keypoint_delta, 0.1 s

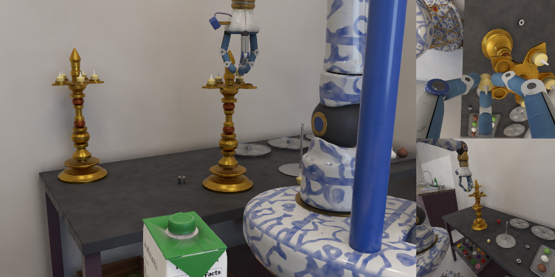R 84 93 1153, -2 100 6, -13 -6 99, 18, tips 0 -17 146, 15 9 146, -15 8 146. Base. Camera 443, 0 24 97, 100 0 0

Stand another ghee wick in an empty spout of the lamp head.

R481511520498500514502501486t500503499i496498498m504498498 B500500500
